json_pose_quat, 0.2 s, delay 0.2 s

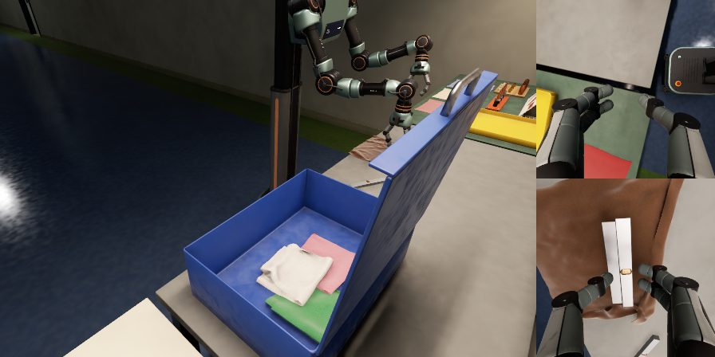R 544 -244 870, 3 -1 -100, 97 -24 3, 34, tips 0 -26 146, 12 25 147, -12 25 146. L 528 191 978, 12 -38 -92, -99 1 -14, 34, tips 0 26 145, 12 -25 146, -12 -25 147. Base. Camera 700 -1547 1458, -44 72 -54, 86 52 0
{"right": {"position": [0.544, -0.244, 0.870], "rotation": [0.014, 0.788, 0.616, 0.008], "gripper": 0.034, "thumb": [0.000, -0.026, 0.146], "index": [0.012, 0.025, 0.147], "middle": [-0.012, 0.025, 0.146]}, "left": {"position": [0.528, 0.191, 0.978], "rotation": [0.088, 0.681, -0.704, 0.182], "gripper": 0.034, "thumb": [0.000, 0.026, 0.145], "index": [0.012, -0.025, 0.146], "middle": [-0.012, -0.025, 0.147]}, "base": [0.000, 0.000, 0.000]}

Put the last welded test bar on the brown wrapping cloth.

{"right": {"position": [0.535, -0.249, 0.899], "rotation": [0.030, 0.786, 0.617, 0.021], "thumb": [0.000, -0.026, 0.145], "index": [0.012, 0.024, 0.147]}, "left": {"thumb": [0.000, 0.027, 0.145], "middle": [-0.012, -0.024, 0.146]}}
